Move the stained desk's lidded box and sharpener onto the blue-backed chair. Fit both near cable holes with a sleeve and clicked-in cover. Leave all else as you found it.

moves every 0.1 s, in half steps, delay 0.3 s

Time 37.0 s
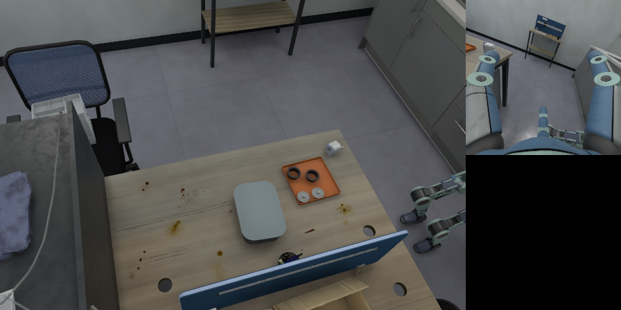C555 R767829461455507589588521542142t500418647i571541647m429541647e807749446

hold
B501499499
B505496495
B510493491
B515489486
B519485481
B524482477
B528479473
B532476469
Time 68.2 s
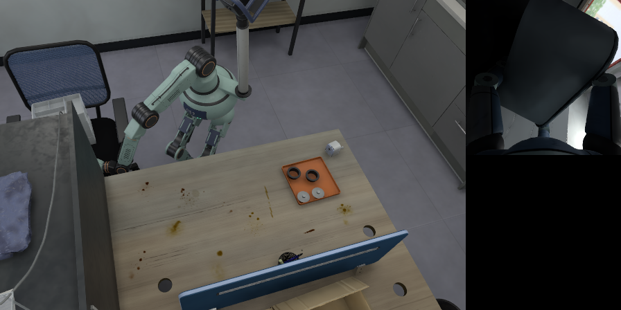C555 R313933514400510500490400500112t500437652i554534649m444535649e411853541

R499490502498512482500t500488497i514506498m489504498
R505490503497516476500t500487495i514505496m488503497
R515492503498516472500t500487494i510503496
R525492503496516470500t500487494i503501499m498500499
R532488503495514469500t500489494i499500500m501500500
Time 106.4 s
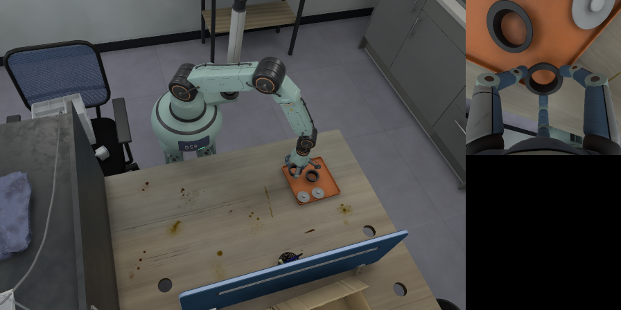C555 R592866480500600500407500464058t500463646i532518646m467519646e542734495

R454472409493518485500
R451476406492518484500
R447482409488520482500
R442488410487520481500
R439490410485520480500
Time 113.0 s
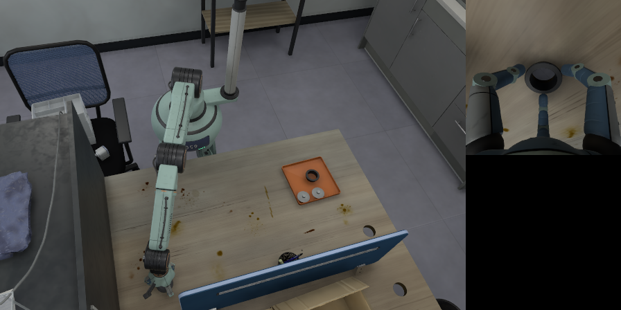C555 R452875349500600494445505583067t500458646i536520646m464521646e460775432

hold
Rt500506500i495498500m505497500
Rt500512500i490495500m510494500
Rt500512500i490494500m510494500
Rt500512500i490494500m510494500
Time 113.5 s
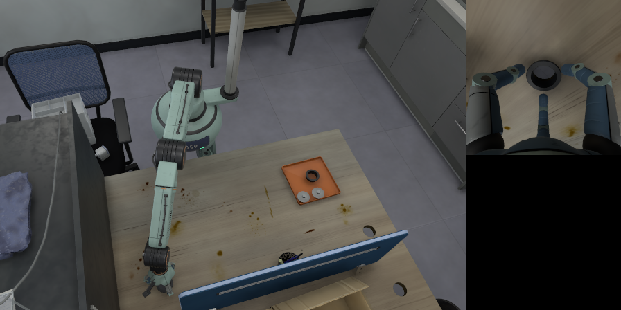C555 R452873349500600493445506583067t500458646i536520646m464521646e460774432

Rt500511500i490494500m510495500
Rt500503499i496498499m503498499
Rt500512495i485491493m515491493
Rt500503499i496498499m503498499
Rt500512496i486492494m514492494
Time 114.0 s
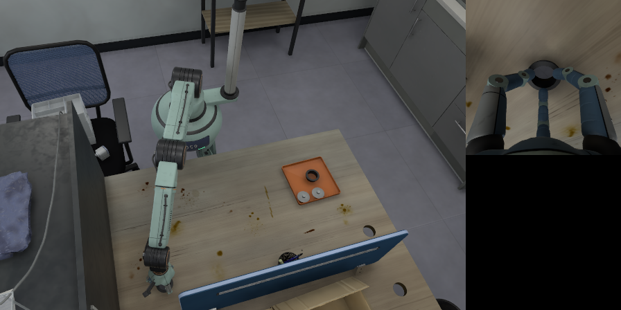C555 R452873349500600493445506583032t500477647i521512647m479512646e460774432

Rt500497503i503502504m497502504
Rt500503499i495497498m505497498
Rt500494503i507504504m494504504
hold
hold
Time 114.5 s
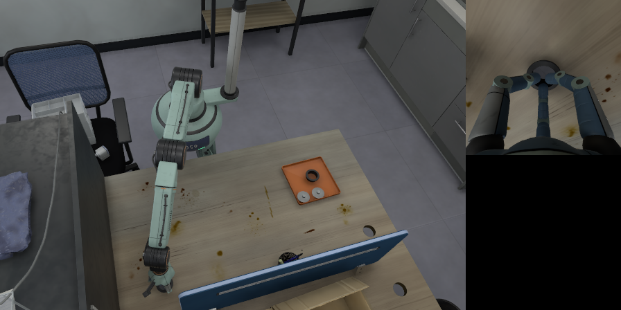C555 R452873349500600493445506583014t500484645i512507644m487507644e460774432

hold
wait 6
R499502502
R499506502
R498512499
R500518500
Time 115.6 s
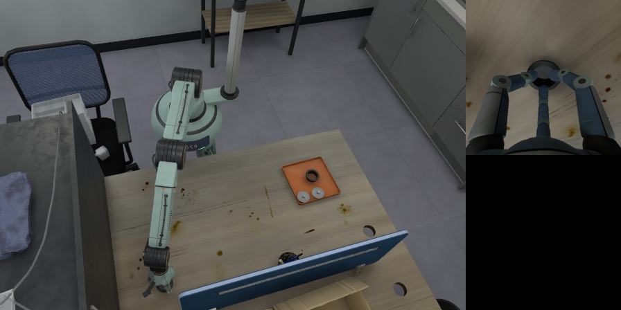C555 R452873349500600493445506583024t500480646i517510647m483510646e460774432

R500524500
R500532500m499500500
R500536500
R502536501m498501501
R500544503i504502503
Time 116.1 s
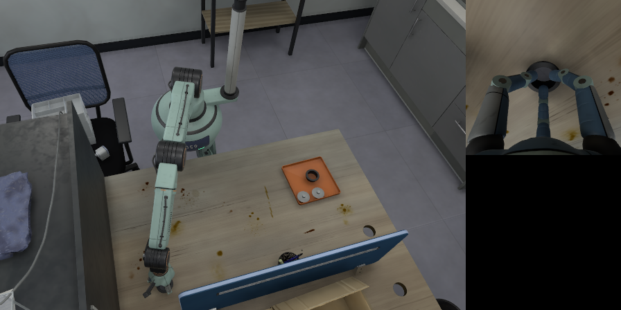C555 R452877349500600493445506583023t500481646i517510646m484510646e459777432

R502550504t500496502i506503504
R505550503t500495503i508503506m496504503
Rt500493503i510504507
Rt500492504i511505509m494505503
Rt500490504i513505509
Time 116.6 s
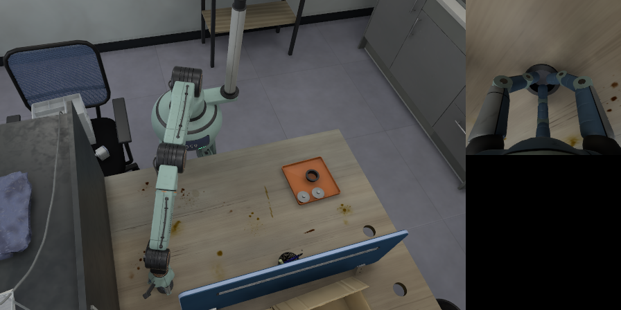C555 R451879349499600492445506583015t500484645i511508642m485507645e459781432

R507546505502500497500t500487504i516507510m491507503
R507534505t500486504i518507510m490508503
R507514505t500485504i520509510
R510480503t500485504i521510509m489509503
R516444499498498496500t500486503i520510507m488508503
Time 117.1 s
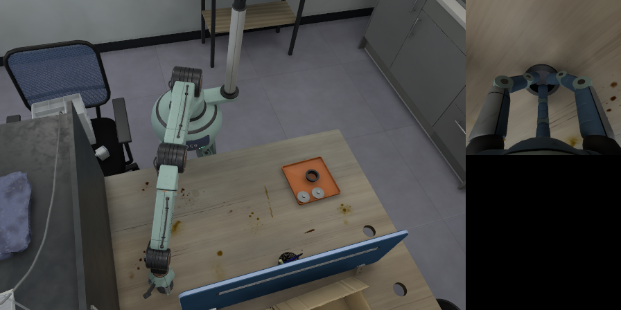C555 R451879349497600491445506583015t500484645i511507643m486508645e460781432

R533420499491494496500t500493502i515509504m493504502
R555418502486492495500t500506498i496499497m502497499
R573428508482490497500t500509498i488495495m505495498
R581434513480488498500m505496498
R585434519480486498500i493497497
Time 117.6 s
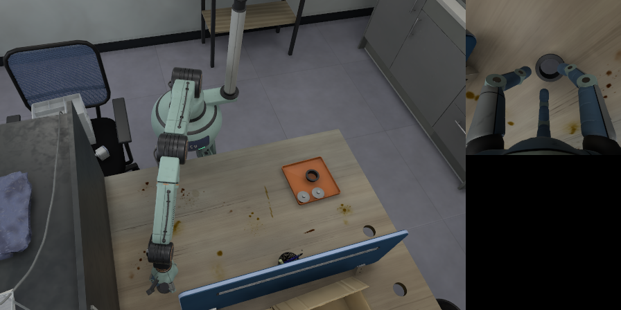C555 R459864349501599486442512581046t500471649i531517652m476515648e463760433

R586436524480486498500
R585438526481486496500m501499500
R586438524481486496500
R585440521482486497500
R589440519482486497500
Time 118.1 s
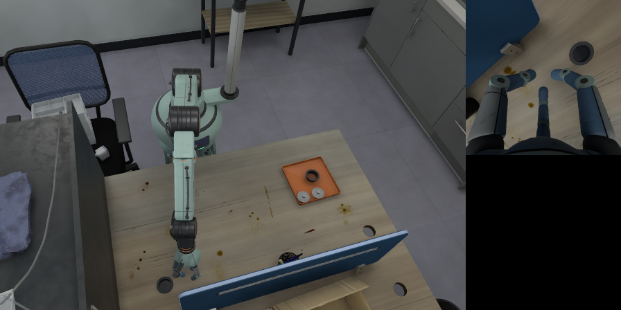C555 R480848353505595469434527570029t500477647i519511647m480512646e472739441

R589442516485484497500
R590446515487484498500
R594450513487484498500
R597452515488482496500
R598458518491482496500
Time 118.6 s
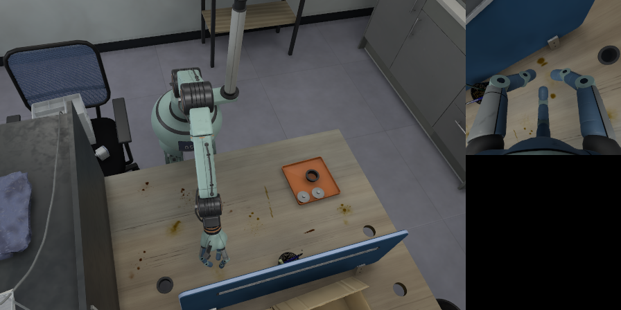C555 R504831358513588455426539555029t500477647i519511647m481511646e482723452

R598460521491482496500
R598468528492480497500
R599474536496480499500
R598484545497480500500
R592494553499480502500
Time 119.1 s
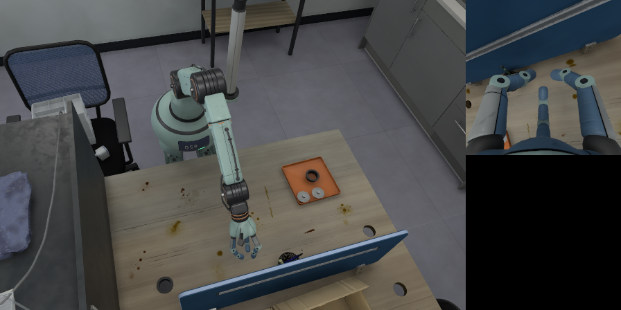C555 R531818362523583449419546537029t500477647i519511647m481511646e490716460

R585506563503480502500
R578516570505480503500
R570526577507482505500
R564534582507482505500
R556540584508484506500
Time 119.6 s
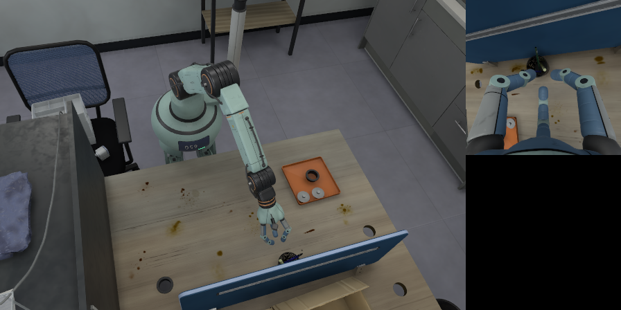C555 R557816377531583453413544521029t500477647i519511647m481511646e499714466

R550544585510484507500
R546548587510484507500
R545548586509486509500
R541550588509486509500
R541550588510486507500
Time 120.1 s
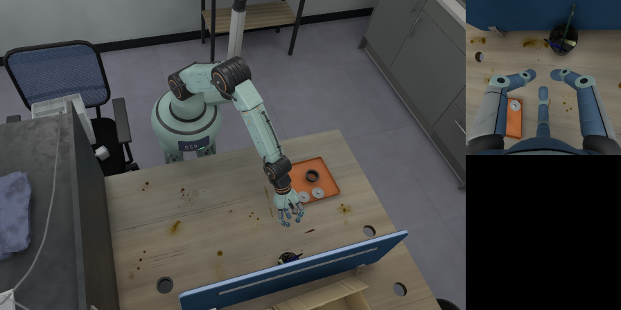C555 R573827400532588464408538510029t500477647i519511647m481511646e508715471

R540552589510486507500
R536552587509486509500
R536552587509486509500
R536550587509486509500
R532550586509486509500
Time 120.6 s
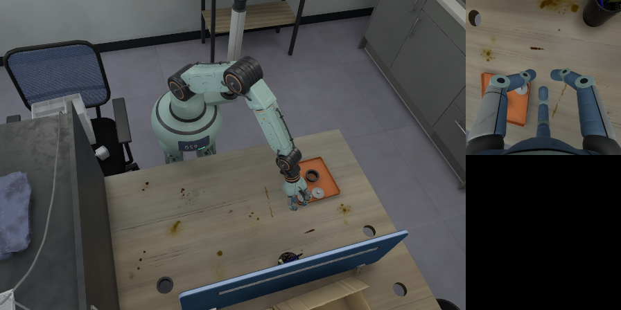C555 R585842426529593477404530499029t500477647i519511647m481511646e521720477

R528546581507488507500
R519534560505492506500
R512520535
R506510516502498501500
hold
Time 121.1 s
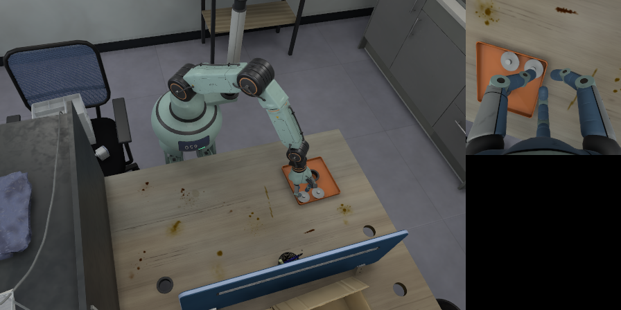C555 R593855448524596486403523490029t500477647i519511647m481511646e531726483

R499502502
hold
hold
hold
R509510501505498506500
R518522503510498514500
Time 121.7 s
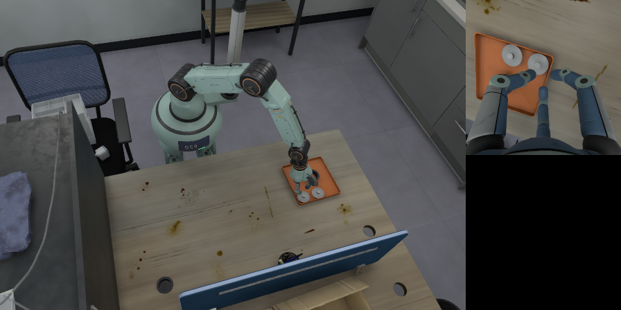C555 R594856450523596486403522490029t500477647i519511647m481511646e532727483

R529538501513500524500
R533548502515500528500
R528548502513500524500
R519544501510500517500
R510538500
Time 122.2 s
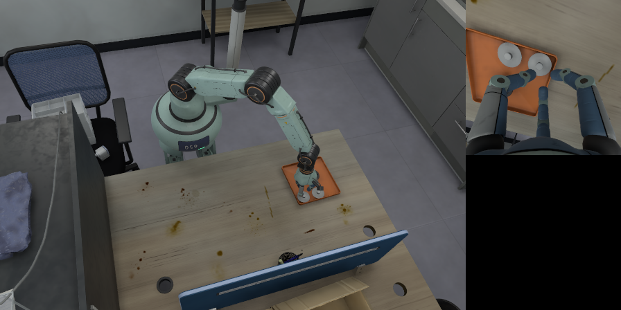C555 R599864451508600496401507490029t500477647i519511647m481511646e539740482

R503534500
R500526500
R500520500500500500500
R500510500
hold
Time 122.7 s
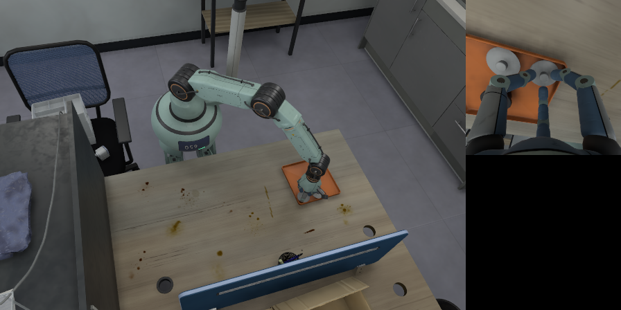C555 R601873451500600500400500490029t500477647i519511647m481511646e544752480

hold
Rt500505500i496497500m504498500
hold
Rt500506500i496497500m504498500
Rt500506500i496497500m504498500
Rt500505500i496497500m504498500
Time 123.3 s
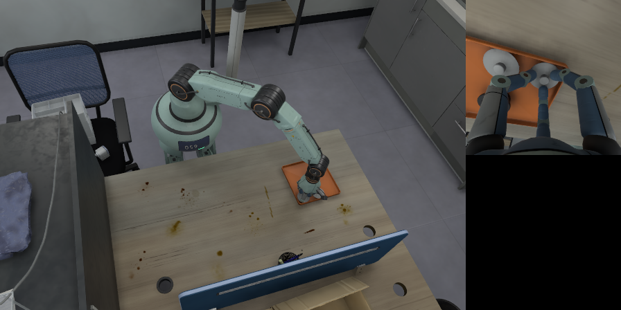C555 R601875451500600500400500490023t500481647i517510647m483510647e544754480

Rt500505500i498499500m504498500
Rt500501499m501499499
Rt500505498i494496497m506497497
Rt500508496i489494494m510494494
Rt500510495i487493493m513493493
R500500500
R498490499
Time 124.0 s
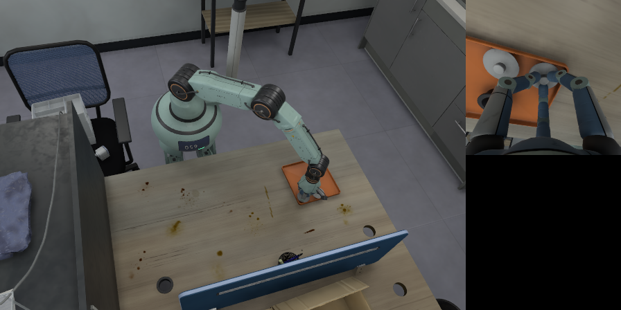C555 R601875451500600500400500490013t500487647i513508646m487507646e544754480

R498476499
R500460500
R497450493498502499500
R491444481498506496500
R482442463494510491500
R476442441490514486500
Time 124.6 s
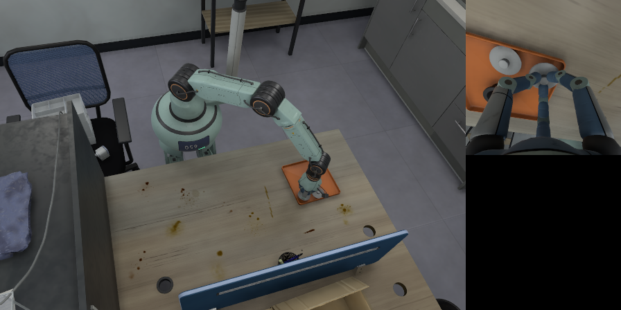C555 R601867450501600499400501491012t500487646i513508646m487507646e542748481

R468442428489518485500
R462442422489520485500
R460440418487520484500
R459440419486520482500
R458442421486520482500
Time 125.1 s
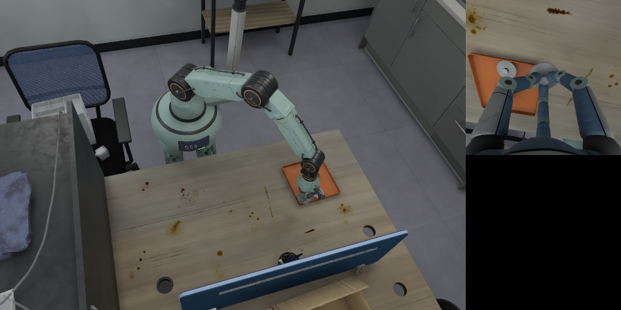C555 R594851434512599490401513504012t500487646i513508646m487507646e531732477

R458444421487520484500
R456446420488520486500
R453448420488520486500
R451450421488520486500
R445454422488520489500
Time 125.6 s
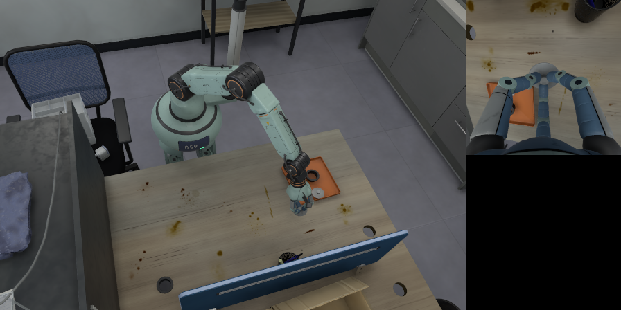C555 R584836414524594476406529519012t500487646i513508646m487507646e520723473

R440460423490518490500
R436468425491520491500
R429478427492520494500
R422486430493520495500
R416496438495518497500
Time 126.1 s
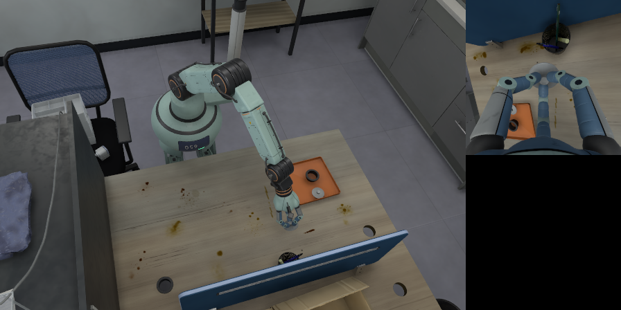C555 R569824392529588462415541532012t500487646i513508646m487507646e508716470

R412506445497518500500
R407516451500518503500
R405524457503516502500
R405530465505516503500
R403536471507516505500
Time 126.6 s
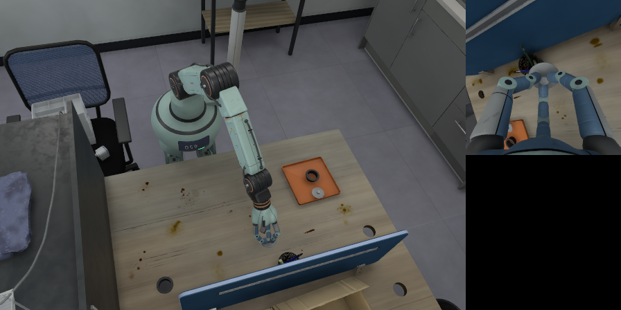C555 R546822375523586454423545545012t500487646i513508646m487507646e499715465

R405540475508514506500
R404542476510512507500
R405544479510512507500
R405546482513512506500
R406548485513512506500
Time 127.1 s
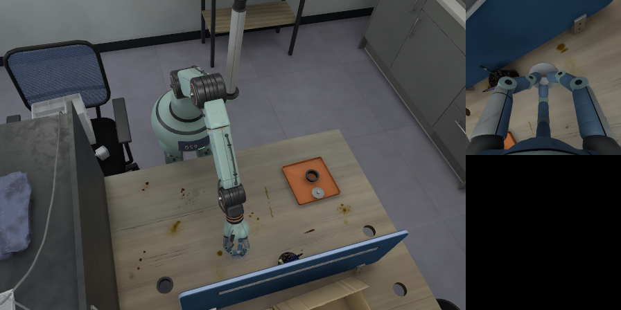C555 R519832366514589457429539558012t500487646i513508646m487507646e490719457

R406548485513512506500
R406548485515510506500
R406546485517510504500
R406546485517510504500
R404544486515510503500
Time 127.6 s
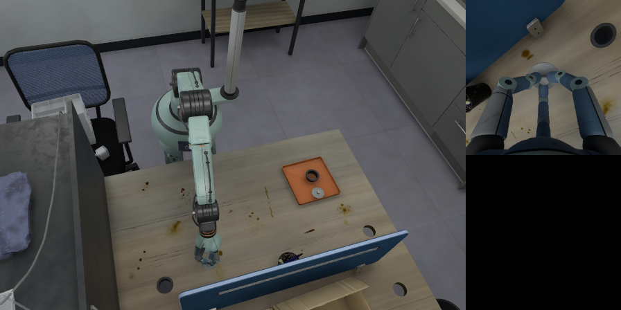C555 R490846361504595469434526571012t500487646i513508646m487507646e479730446

R403544488516510502500
R402542489516508502500
R404540493516508502500
R409536497516508502500
R424530500513506499500
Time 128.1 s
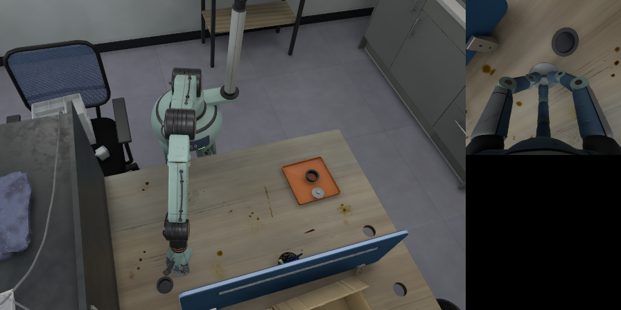C555 R463858358500599484440513579012t500487646i513508646m487507646e466745438

R448520500508504499500
R473510500504502501500
R490504500502502501500
R497502500
hold
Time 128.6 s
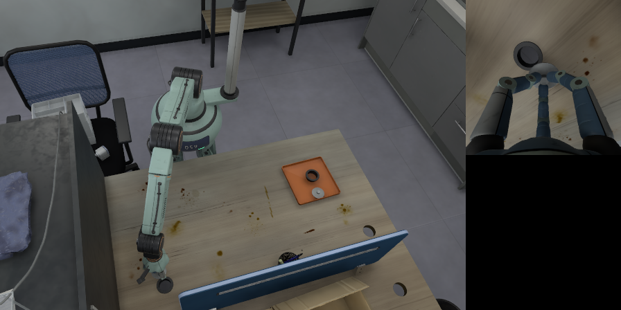C555 R446865358500600494445504583012t500487646i513508646m487507646e457756435

hold
hold
R507506490
R514514480
R523524467
R529530462
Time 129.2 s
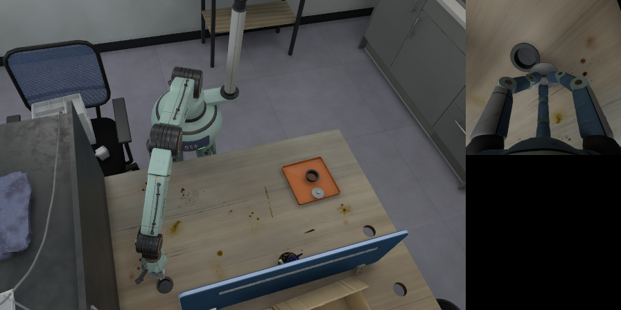C555 R446866358499600495445504584012t500487646i513508646m487507646e457758434

R525532469m513494493
R515530479
R505526489
R502522497
R500524500
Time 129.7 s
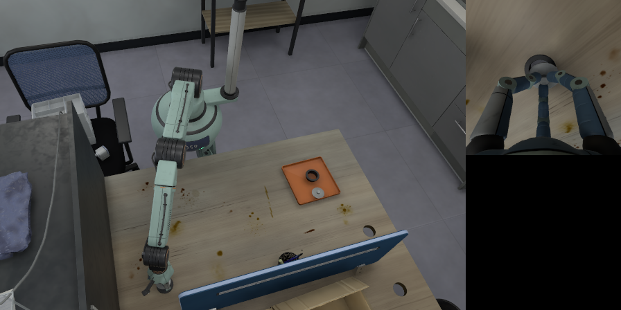C555 R452873350499600495445504584012t500487646i513508646m487508646e460775432

R500532500
R499540502m512494494
R499550502
R499554502
R499558502
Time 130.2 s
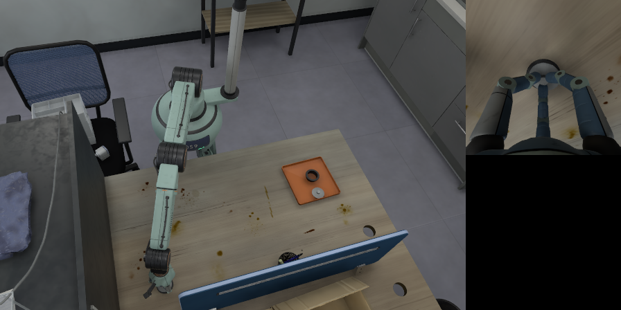C555 R452876349499600494445504584011t500486647i511506644m487506644e460780432

hold
R499558504
hold
hold
hold
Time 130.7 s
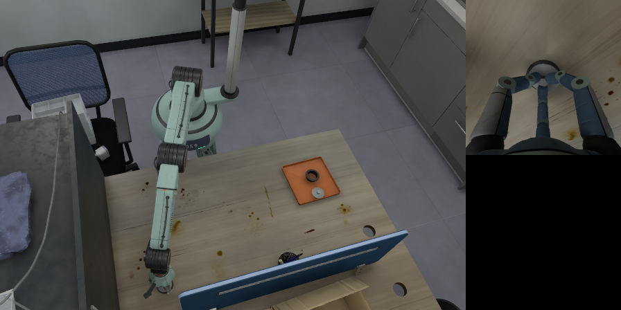C555 R452876349499600493445505583011t500487646i511506642m487506643e460781432

hold
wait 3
R498558503
R498564503
R498568503
R498570506
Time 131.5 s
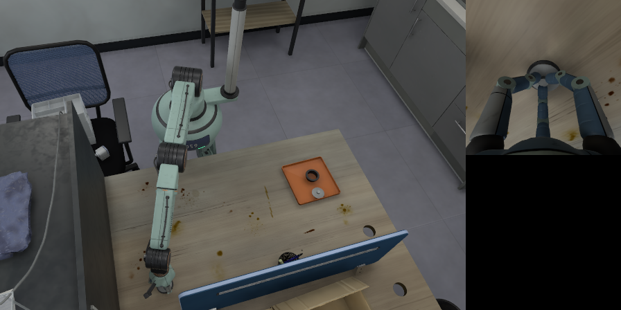C555 R452876349499600493445505583011t500487646i511506642m486506643e460781432

hold
R500510490502500501500
hold
R499512492
hold
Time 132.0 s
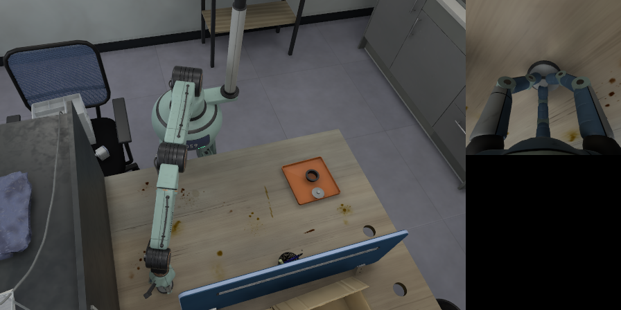C555 R452876349499600493445505583011t500487646i511507643m486507643e460781432

R499508494498500499500
R498506496
R496500502
R495498504501500498500
R496498502
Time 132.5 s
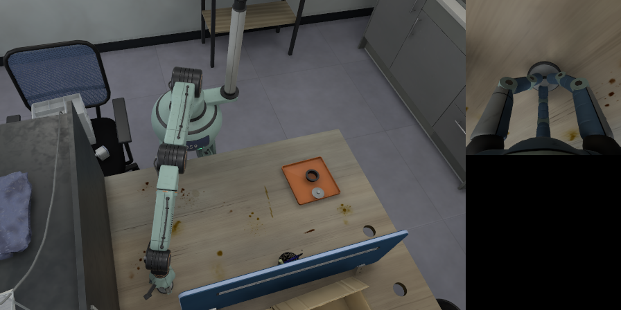C555 R452876348499600494445505583012t500490645i510509646m485509646e460781432

Rt500508496m513493494
Ri489494494
Rt500506497i493496496m509495496
hold
hold
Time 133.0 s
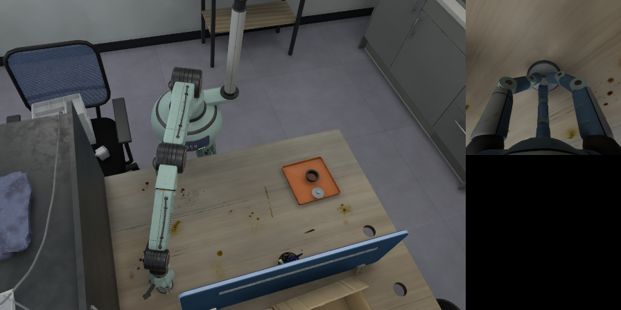C555 R452875348500600494445505583011t500488646i511507646m486507646e459779432

R499510502i493497496m509495496
R499518502
R499524502
R499534502t500507497i491495496m511493495
R499542502t500508496i490493494m513493494
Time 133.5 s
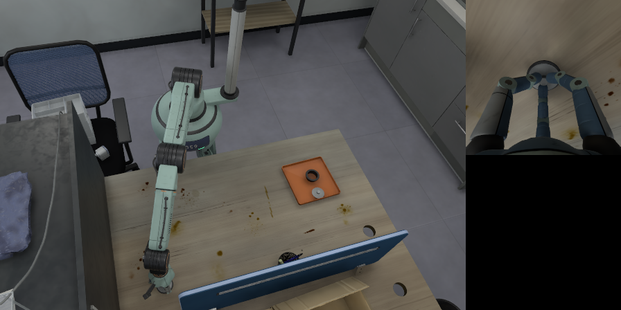C555 R452876349500600494445505583012t500488646i511508646m485508646e459780432

R499548502
hold
R499546504
hold
hold
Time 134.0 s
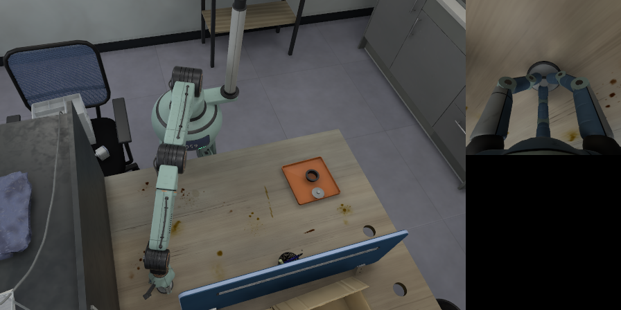C555 R452877348500600494445506583012t500488645i511508644m486508644e459782432

R498542503t500506498i492494497m510495497
R498538503t500502499i497498499m504498499
R499530504t500499500i501501500m499500500
R500520503t500497500i503502500m497502500
R499506502t500495501i505503501m496503501
R499492502t500477502i518510503m483511503
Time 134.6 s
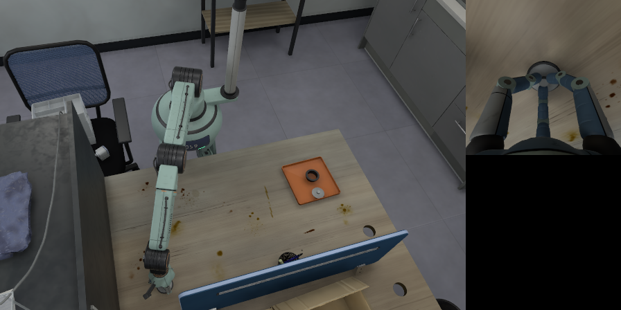C555 R452877349500600493445506583012t500488645i511508644m485508643e459781432

R500470500t500463501i533518502m468519502
R501454498t500470500i525513501m474515501
R500458500t500487500i513506500m489506500
R500472500
R498486499t500502501m502499501
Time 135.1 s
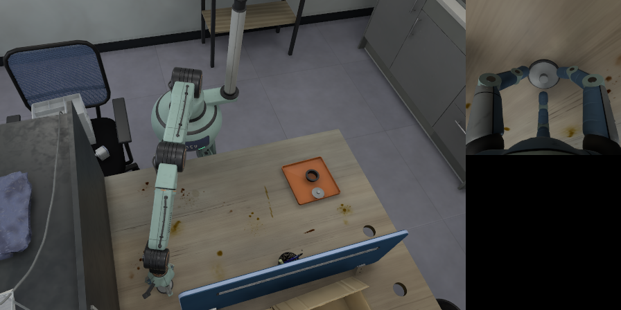C555 R452871348500600494445505583075t500454646i538523646m459523646e459775432

Rt500501500
hold
Rm501500500
hold
hold
R500502503
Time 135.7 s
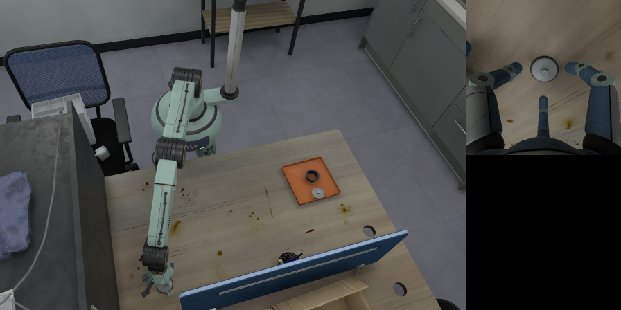C555 R452867348500600494445505583079t500453646i541523646m459524647e459772432

R500504503
R500502500
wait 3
R506496499494498501500
R511488498490494503500
R522472501484486506500
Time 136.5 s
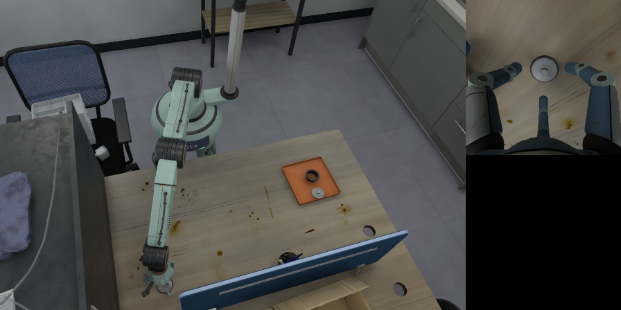C555 R452867348500600494445505583079t500453646i541523646m459524647e459772432

R534460504477482505500
R544444511473478508500
R550436516473476508500
R561428518474476506500
R568424519475478504500
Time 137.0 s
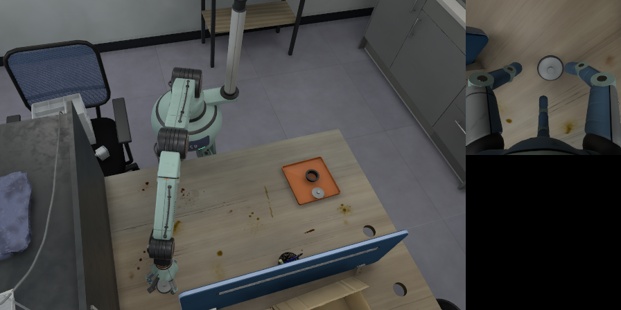C555 R457862348498598482437513577079t500453646i541523646m459524647e463756434

R573424518480478503500
R577426516483478503500
R583432515484480501500
R587438515488482499500
R589446519491484499500
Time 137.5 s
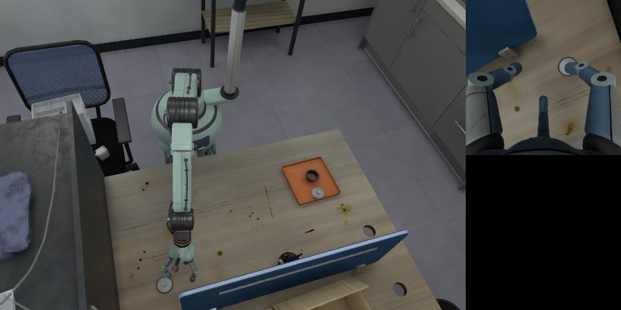C555 R474842352500591458421526556079t500453646i541523646m459524647e472730445

R596454524494484498500
R598464528497484498500
R599474533500486497500
R599484541500486497500
R600494546502486497500
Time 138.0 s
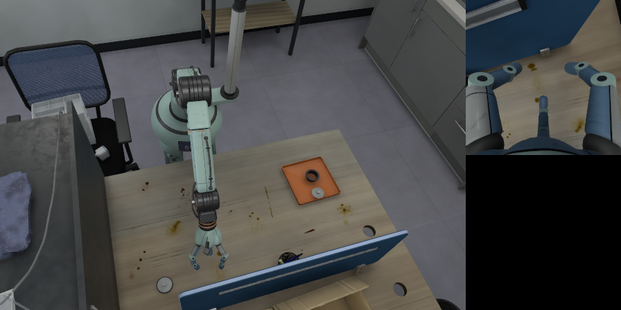C555 R498825356507586449413531539079t500453646i541523646m459524647e481718456

R596504551505488496500
R593510556505488496500
R588518560507488497500
R585524563508488499500
R583528566508488499500
